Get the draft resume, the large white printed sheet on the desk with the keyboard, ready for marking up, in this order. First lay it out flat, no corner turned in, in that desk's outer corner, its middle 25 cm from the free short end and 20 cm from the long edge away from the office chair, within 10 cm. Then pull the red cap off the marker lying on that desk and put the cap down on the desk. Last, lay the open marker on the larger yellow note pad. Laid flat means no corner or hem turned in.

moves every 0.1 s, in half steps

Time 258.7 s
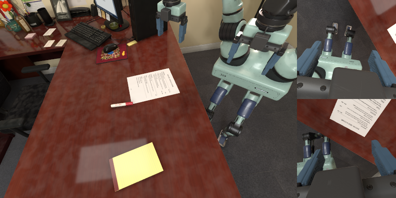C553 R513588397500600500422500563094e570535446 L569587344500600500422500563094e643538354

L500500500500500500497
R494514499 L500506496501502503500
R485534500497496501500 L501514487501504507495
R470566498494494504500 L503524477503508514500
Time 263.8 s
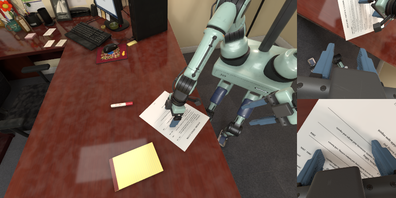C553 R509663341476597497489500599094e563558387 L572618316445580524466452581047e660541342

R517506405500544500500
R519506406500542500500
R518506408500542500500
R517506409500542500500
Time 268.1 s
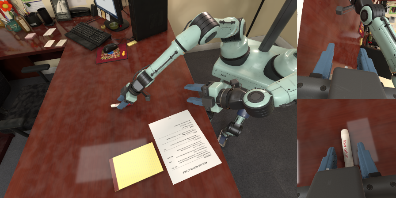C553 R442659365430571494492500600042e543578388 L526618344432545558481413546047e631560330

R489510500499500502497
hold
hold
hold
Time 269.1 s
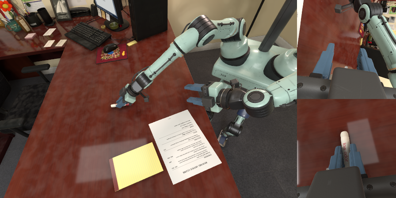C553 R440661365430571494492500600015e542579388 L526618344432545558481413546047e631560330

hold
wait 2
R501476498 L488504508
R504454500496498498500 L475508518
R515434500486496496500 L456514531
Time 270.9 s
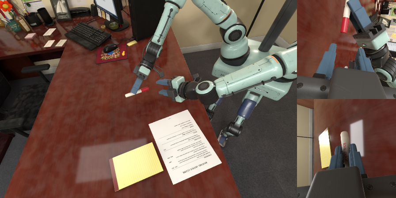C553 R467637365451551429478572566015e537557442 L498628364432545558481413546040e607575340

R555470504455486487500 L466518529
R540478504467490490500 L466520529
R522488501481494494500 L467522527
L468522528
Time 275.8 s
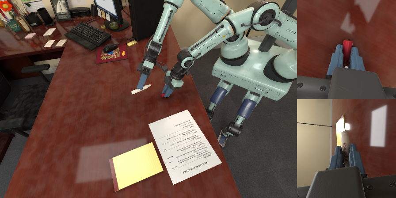C553 R473635367463537415475584548015e536559450 L506661377460591489461495592016e595573394

R493492495
R484492502
R466492507
R449492506
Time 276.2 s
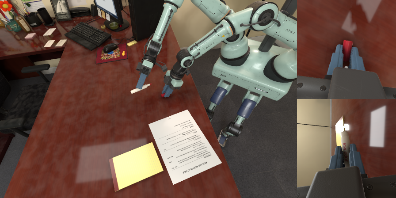C553 R472634368462538416476584549015e536559450 L506661378462591487461497592016e594574396

R440494498
R443498495
R459500495
hold
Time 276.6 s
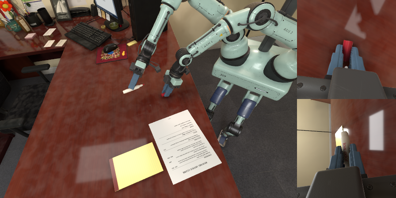C553 R462633367459539418479584550015e533563449 L506662379462591484461500592016e594575398

hold
hold
hold
L500500500500500500517
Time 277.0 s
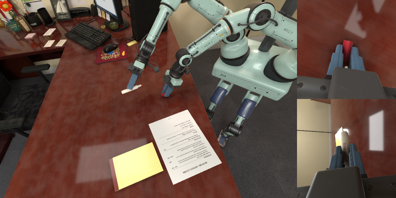C553 R461633367458539418479584550015e533563449 L506662379463591484461500592016e594575398

hold
L500500500
hold
R502504490503498503500 L502490501
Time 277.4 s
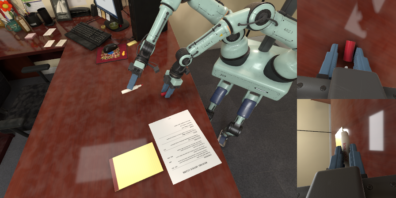C553 R461633367458539418479584550015e533563449 L506662379462591484461500592033e594575398

R505508469510496507500 L507470503
R507516438519492512500 L524450495e525456507
R512522407527488518500 L547442481
R514528386535484524500 L573444457
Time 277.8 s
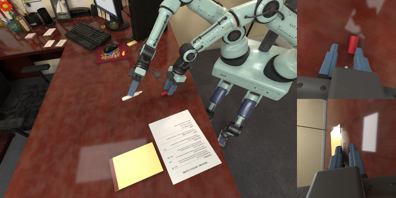C553 R463636356459544420470576558015e531565445 L511654377462591484461500592033e598569399

R517532375540482528500 L595454436
R516532367542482529500 L608462420
R517534366544482530500 L617466416
R517534364544480530500 L618466414
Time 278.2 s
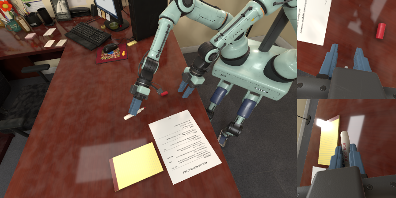C553 R466642334459556428452553569015e528570430 L529647364462591484461500592033e609553392

R516532363546480531500 L618466414
R513532364544482530500 L614468417
R512530366544482530500 L608470422
R512530370542482529500 L589476434
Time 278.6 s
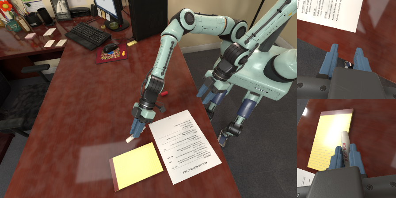C553 R468648311456566439436525573015e527581411 L548642351462591484461500592033e623542381

R512528377538482527500 L568482449
R510524396534486523500 L545488467
R508520421524490519500
R504512450516494513500
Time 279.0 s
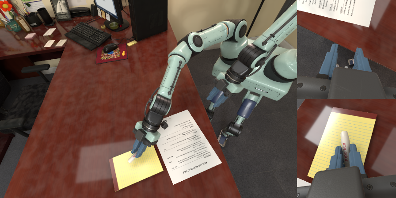C553 R470651295453571447429504570015e534596390 L556640345462591484461500592033e631538376

R502506475
R500502491
hold
hold
hold
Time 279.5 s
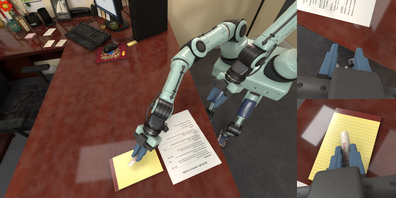C553 R471652292451571449428500569015e537600386 L556640345462591484461500592033e631538376

R498516499501500498500
R498530499
R500542500
R500540500
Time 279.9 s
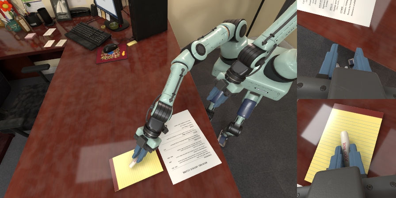C553 R471657292452571449428500569015e537602385 L556640345462591484461500592033e631538376

R499528502
hold
hold
hold
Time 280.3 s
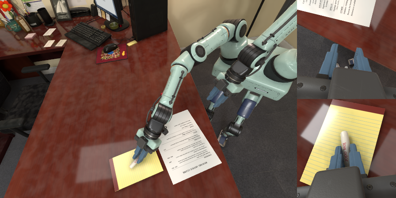C553 R470660292451571449428500569015e537604385 L556640345462591484461500592033e631538376

R500500500500500500519
hold
hold
hold
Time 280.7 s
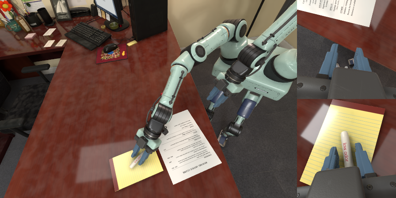C553 R470660292451571449428500569034e537604385 L556640345462591484461500592033e631538376

R500496500
R503478503
R507456509
R502434525
